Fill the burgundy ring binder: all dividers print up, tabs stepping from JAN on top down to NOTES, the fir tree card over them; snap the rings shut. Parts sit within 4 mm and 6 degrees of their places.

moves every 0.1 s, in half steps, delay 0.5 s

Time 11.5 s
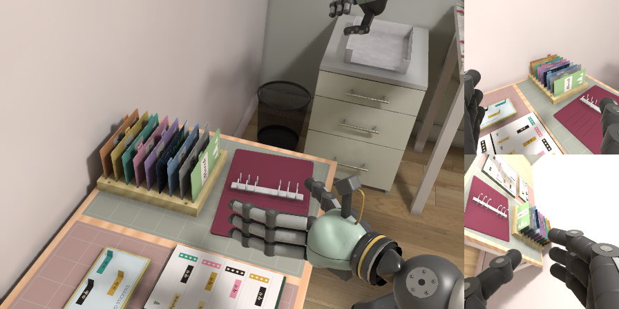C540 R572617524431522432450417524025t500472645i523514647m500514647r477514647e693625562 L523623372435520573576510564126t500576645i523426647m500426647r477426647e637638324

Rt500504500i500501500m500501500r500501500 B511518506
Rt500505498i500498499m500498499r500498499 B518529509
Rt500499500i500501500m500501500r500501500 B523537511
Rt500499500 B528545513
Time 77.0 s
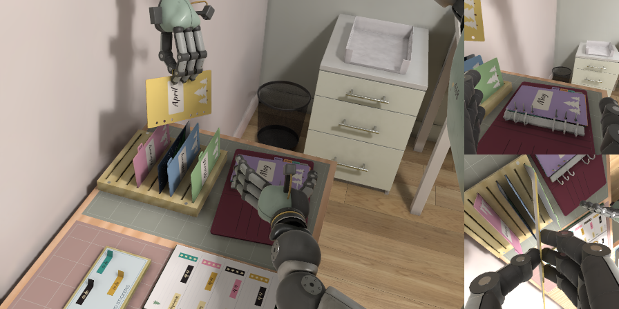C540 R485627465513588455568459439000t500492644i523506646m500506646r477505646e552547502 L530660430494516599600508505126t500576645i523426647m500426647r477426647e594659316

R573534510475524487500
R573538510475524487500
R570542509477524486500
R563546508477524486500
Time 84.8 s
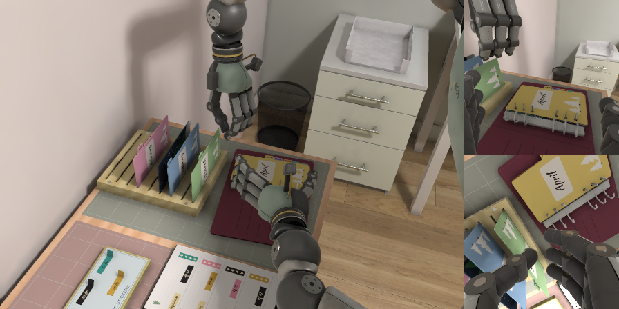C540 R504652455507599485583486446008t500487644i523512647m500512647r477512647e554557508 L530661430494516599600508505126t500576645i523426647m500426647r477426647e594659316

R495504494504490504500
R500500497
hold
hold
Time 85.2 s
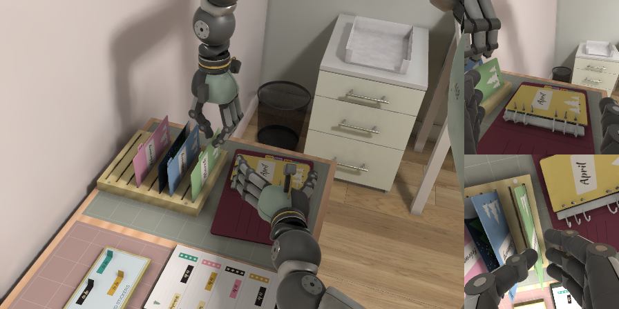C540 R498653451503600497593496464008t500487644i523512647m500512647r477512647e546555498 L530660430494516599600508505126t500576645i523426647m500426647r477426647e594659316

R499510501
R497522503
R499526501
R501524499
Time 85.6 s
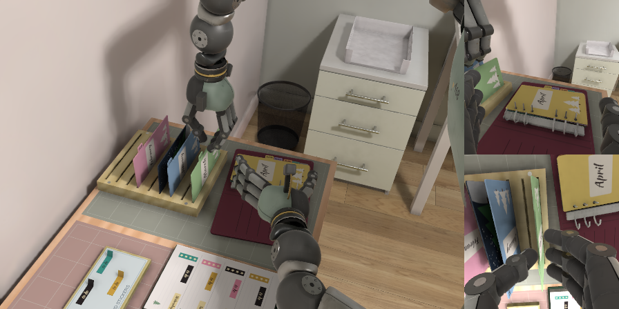C540 R496654450501600500595499470008t500487644i523512647m500512647r477512647e545555497 L530660430494516599600508505126t500576645i523426647m500426647r477426647e594659316

R504520499
R504512499
R504504499
hold
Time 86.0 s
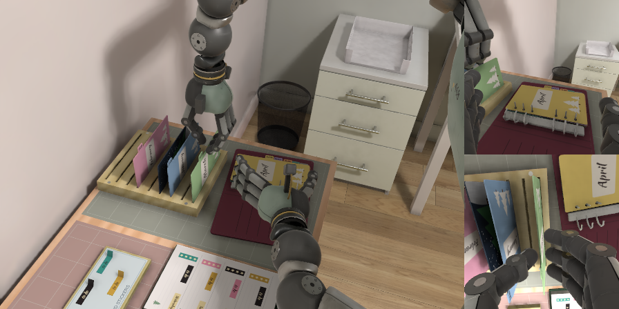C540 R496657450501600500595499470008t500487644i523512647m500512647r477512647e545557497 L530660430494516599600508505126t500576645i523426647m500426647r477426647e594659316

R501500499
hold
Rt500501501i500498500m500498500r500497500
Rt500504501i500495500m500495500r500494500
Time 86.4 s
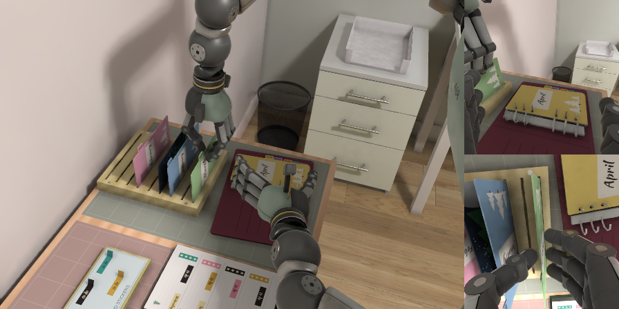C540 R496661450501600500595499470008t500487644i523512647m500512647r477512647e544559497 L530660430494516599600508505126t500576645i523426647m500426647r477426647e594659316

Ri500495500m500495500
Rt500505500i500494500m500494500r500494500
R503494500t500502499i500499499m500499499r500498499
R503482500t500507496i500497498m500497498r500496497
R501462499t500513493i500494497m500494497r500493496
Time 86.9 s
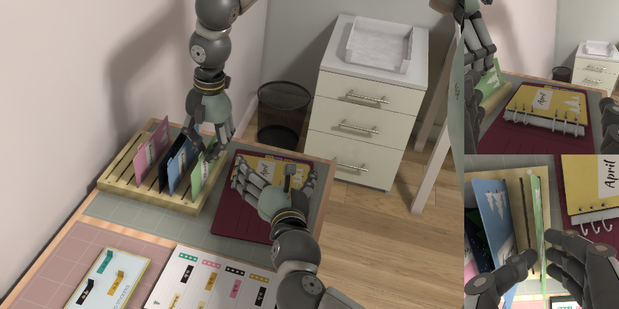C540 R496661450501600500595499470007t500487645i523511647m500511647r477511647e544559497 L530660430494516599600508505126t500576645i523426647m500426647r477426647e594659316

R501432499t500516492i500492497m500492497r500491496e510458499
R503408497r500492497e516434494
R503400497t500514493e520424490
R504410499e519430485
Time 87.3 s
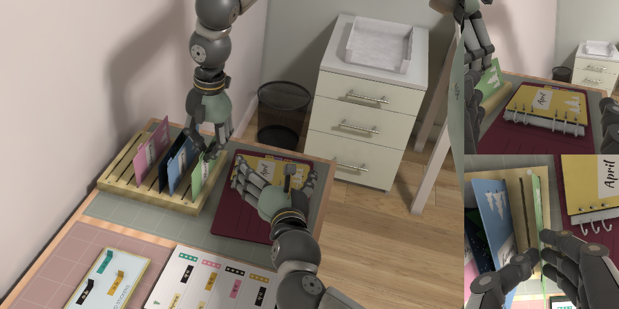C540 R496660450501600500595499470000t500490645i523507646m500507646r477506647e544558497 L530660430494516599600508505126t500576645i523426647m500426647r477426647e594659316

R501446499e512458489
R501482499
hold
hold
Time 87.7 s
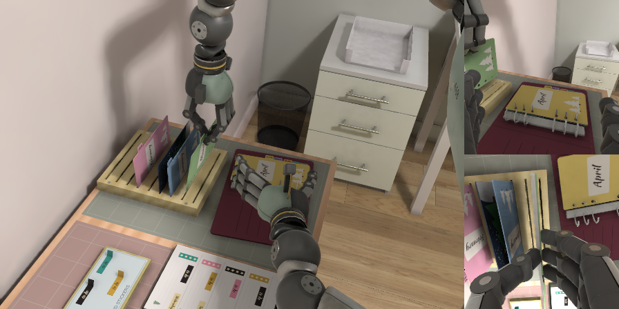C540 R496642450501600500595499470000t500492644i523506646m500506646r477506646e548545496 L530660430494516599600508505126t500576645i523426647m500426647r477426647e594660316

hold
hold
R501496501495506497500
R503494503488514492500
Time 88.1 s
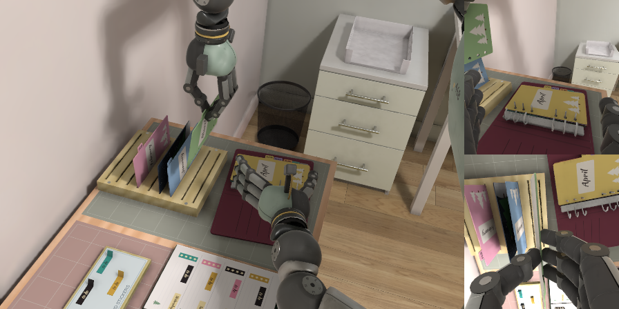C540 R496635450501600500595499470000t500492644i523506646m500506646r477506646e550540495 L530660430494516599600508505126t500576645i523426647m500426647r477426647e593660316

R505494509482520489500
R508496512478522488500
R511498512478524488500
R515500514477526486500
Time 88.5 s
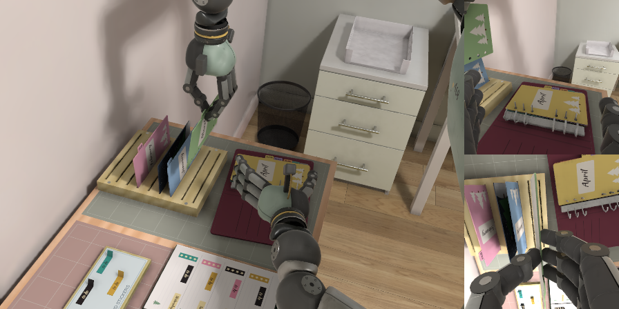C540 R496635450501600499595499469000t500492644i523506646m500506646r477506646e550540496 L530660430494516599600508505126t500576645i523426647m500426647r477426647e594660316

R518504517477524486500
R520508519477524486500
R523510520477524486500
R524512521478524488500
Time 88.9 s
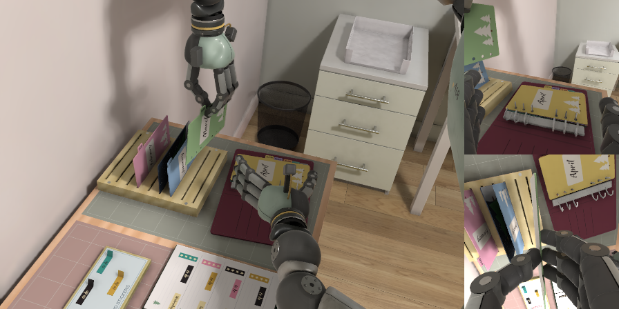C540 R497634452509598482588484455000t500492644i523506646m500506646r477506646e553545502 L530660430494516599600508505126t500576645i523426647m500426647r477426647e594660316

R527516521478524488500
R531520523477524486500
R531520523477524486500
R533524524477526486500
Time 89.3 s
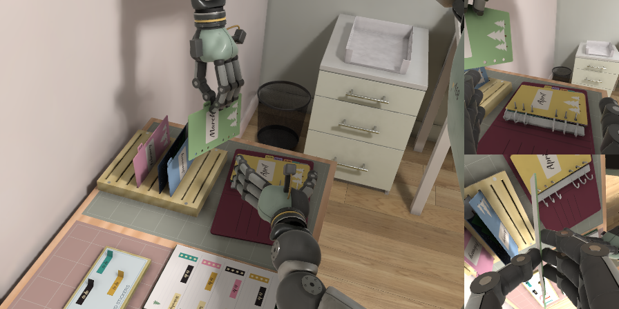C540 R501636455514593465577468445000t500492644i523506646m500506646r477506646e559552511 L530660430494516599600508505126t500576645i523426647m500426647r477426647e594660316

R534526523477524486500
R536526522477524486500
R537528520477524486500t500513494i500492496
R536530519478524488500
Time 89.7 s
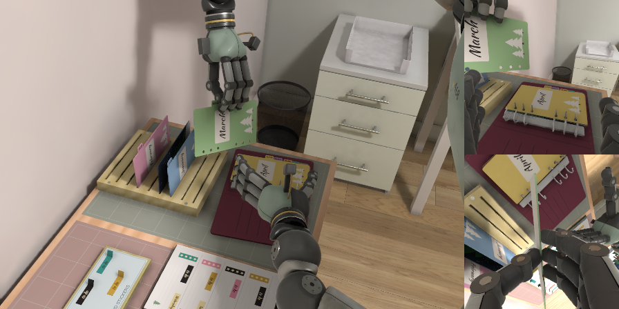C540 R507639460515584447562450439000t500492644i523506646m500506646r477506646e569561520 L530660430494516599600508505126t500576645i523426647m500426647r477426647e594660316

R536532516478524488500
R536532513478524488500
R539536513477526486500
R538536512477524486500
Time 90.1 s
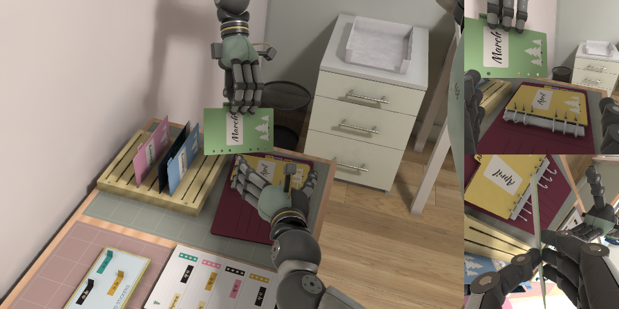C540 R514645465512571431544434439000t500492644i523506646m500506646r477506646e580570528 L530660430494516599600508505126t500576645i523426647m500426647r477426647e593660316

R538534509477524486500
R537534505477526486500
R537536502478526488500
R534534499478524488500
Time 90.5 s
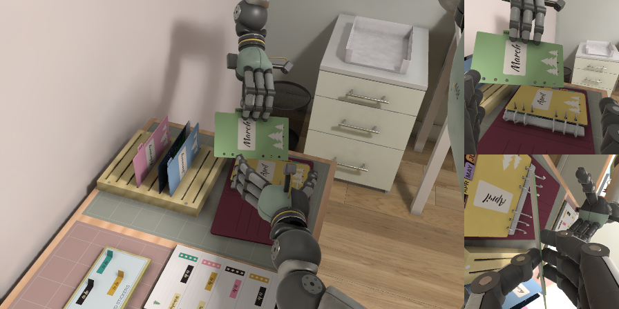C540 R523653469503555417523419447000t500492644i523506646m500506646r477506646e593578532 L530660430494516599600508505126t500576645i523426647m500426647r477426647e593660316

R531532496481520488500
R523522496485516492500
R513510496
R507502496499504499500
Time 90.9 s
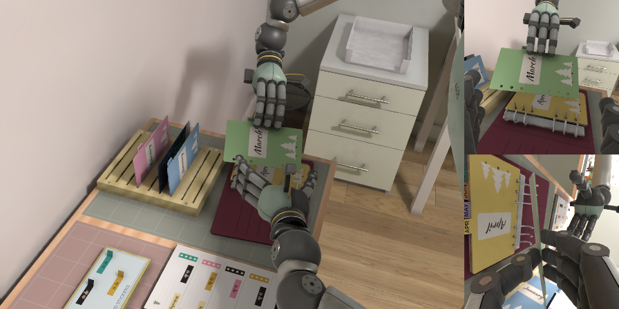C540 R529660470493542409507410458000t500492644i523506646m500506646r477506646e604584533 L530660430494516599600508505126t500576645i523426647m500426647r477426647e593660316

hold
R500500497500500500500
hold
R501498499
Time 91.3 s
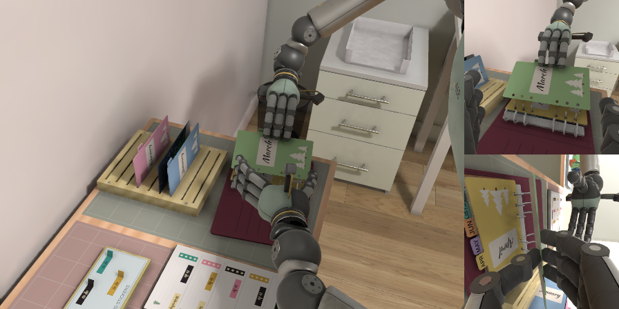C540 R535666470483530406495405470000t500492644i523506646m500506646r477506646e610587534 L530660430494516599600508505126t500576645i523426647m500426647r477426647e593660316

R503498497
R502504496
R500510497503500500500
R500514497
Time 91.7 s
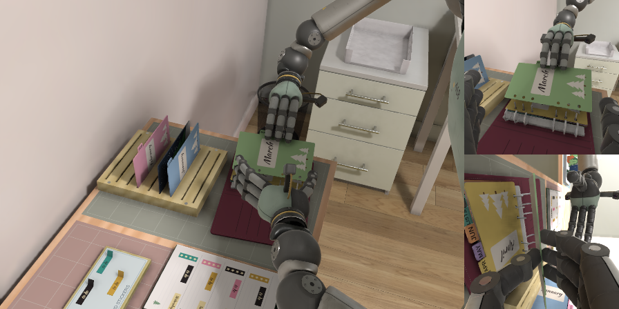C540 R535666470482530406494405470000t500492644i523506646m500506646r477506646e610587534 L530660430494516599600508505126t500576645i523426647m500426647r477426647e593660316

R500514497503502500500
R501514499
R501512499
R503514497
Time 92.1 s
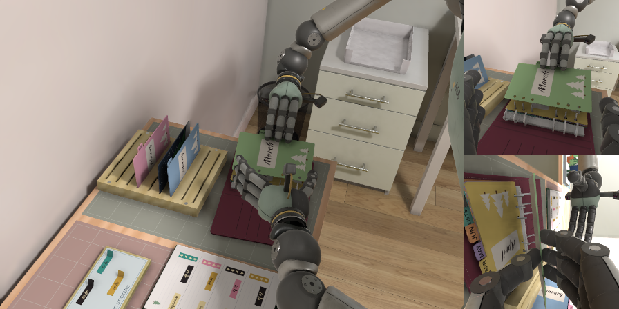C540 R535667469482531406494405470000t500492644i523506646m500506646r477506646e609588533 L530660430494516599600508505126t500576645i523426647m500426647r477426647e593660316

R503512497
hold
hold
hold
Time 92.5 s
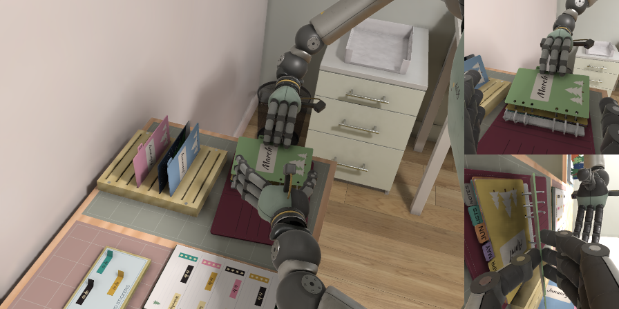C540 R535671469482532407494405469000t500492644i523506646m500506646r477506646e608589533 L530660430494516599600508505126t500576645i523426647m500426647r477426647e593660316

Rt500507497i500496498m500496498r500496498
Rt500499500i500499500m500499500r500499500
Ri500501500m500501500r500501500
hold
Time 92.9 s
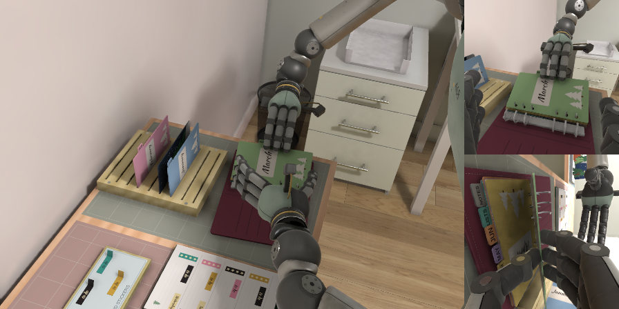C540 R535673469482532407494405469000t500491644i523506646m500506646r477506646e607590533 L530660430494516599600508505126t500576645i523426647m500426647r477426647e593660316

Rt500500499i500501500m500501500r500501500
Rt500499500i500501500m500502500r500502500
Rt500497500i500503500m500503500r500503500
Rt500497500
Rt500498500
hold
R500500497504500499500
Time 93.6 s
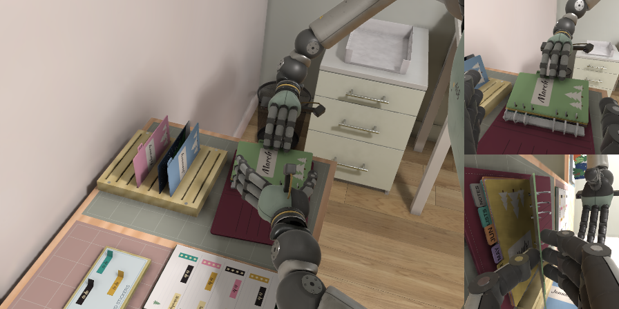C540 R535673469482532407494405468001t500489644i523508646m500508646r477508647e608590533 L530660430494516599600508505126t500576645i523426647m500426647r477426647e593660316

R500504497511498498500
R501508499520498495500e496480501
R501514499530500495500
R503514500536500495500
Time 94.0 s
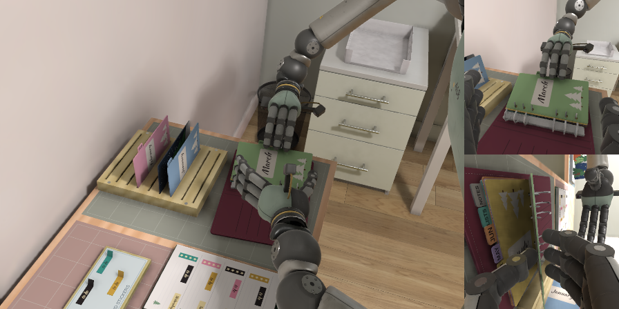C540 R535673469482532407494405468006t500487645i523510646m500510647r477510647e608590533 L530660430494516599600508505126t500576645i523426647m500426647r477426647e593660316

R504512502537500493500
R502506509536500492500
R502498514536498492500
R502486514534494496500
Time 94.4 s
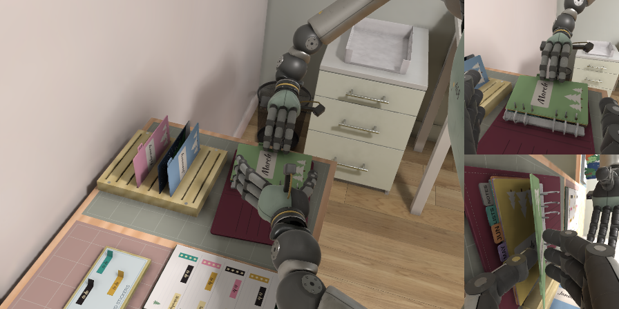C540 R535676469484549414491413452006t500487645i523510646m500510647r477510647e607587533 L530660430494516599600508505126t500576645i523426647m500426647r477426647e593659316

R498478510528484501500i500501500m500501500r500502500
R490472504521476505500
R479468497518472508500m500502500
R469464496516468509500i500501500
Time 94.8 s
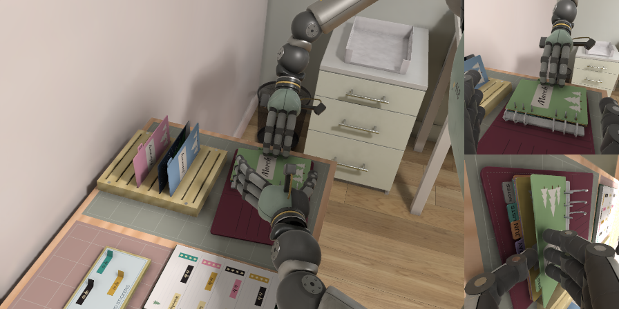C540 R535678472487571431487430430006t500487645i523510646m500510647r477510647e608583534 L530660430494516599600508505126t500576645i523426647m500426647r477426647e593659316

R461462492515466508500
R452460489515468508500
R447460486516468509500t500499500e422476482
R441458486516468509500e416468476
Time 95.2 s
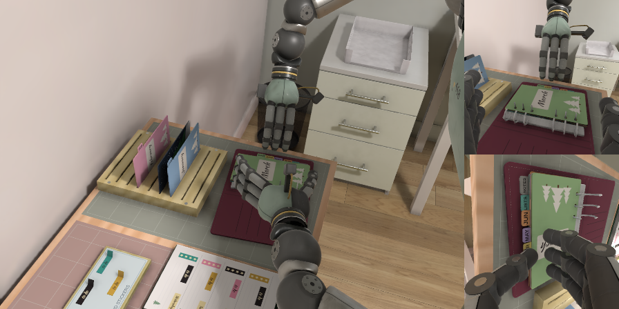C540 R532672474495581441504442419007t500487645i523511646m500511647r477512647e603581534 L530660430494516599600508505126t500576645i523426647m500426647r477426647e593659316

R437458484516468509500
R433460482516468509500
R427462479515468508500
R425464479515468508500
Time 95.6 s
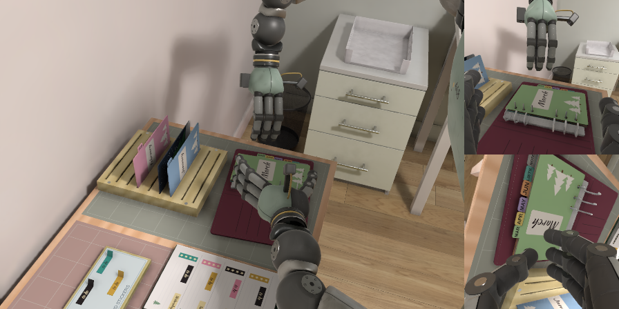C540 R521664472503587451529453417008t500486645i523512646m500512647r477512647e588577531 L530660430494516599600508505126t500576645i523426647m500426647r477426647e593660316

R425468479516468509500e416458436
R427472479515468511500e423450429
R426474478515468511500e428450423
R427478479516468509500e431464417
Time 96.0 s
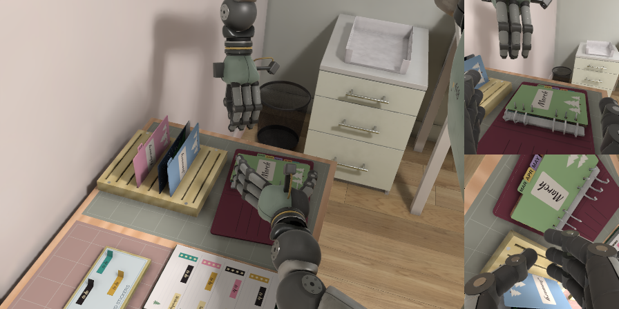C540 R506655469508593463552464422009t500486645i523512646m500512647r477512647e570570522 L530660430494516599600508505126t500576645i523426647m500426647r477426647e593660316

R432486481516468509500
R433494479516468512500
R440502481515468511500
R447508483516468509500
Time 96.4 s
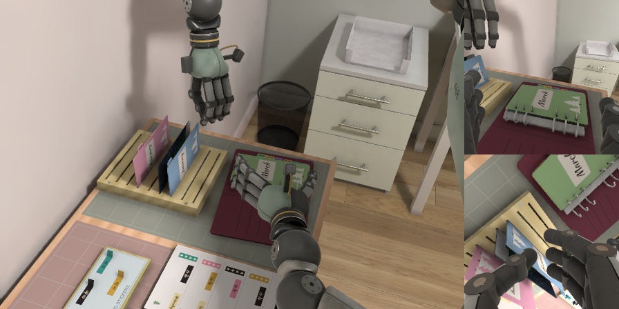C540 R489650465509597476572477434009t500486645i523512646m500512647r477512647e553560507 L530660430494516599600508505126t500576645i523426647m500426647r477426647e594660316

R451514482516468509500
R464518484514472509500
R477518489511478509500
R488512495508486506500
